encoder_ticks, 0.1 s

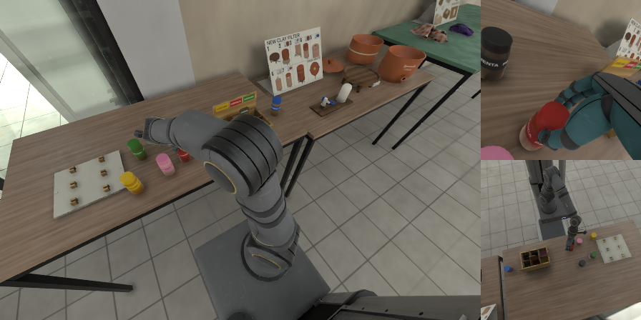R joints -36 12 -16 111 -43 43 103, 509 85 85, 16 13 -98, 65 -76 0, 38, tips 13 14 105, 18 64 106, 4 65 105. Torso joints 431. Base. Camera 3 122 595, 52 -30 -80, -50 -86 0
1643,2182,1867,3306,1559,2532,3216,38,13,14,105,18,64,106,4,65,105,431,0,0,2048

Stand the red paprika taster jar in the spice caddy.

1643,2182,1867,3306,1559,2532,3216,20,14,24,105,18,45,101,4,47,98,431,0,0,2048
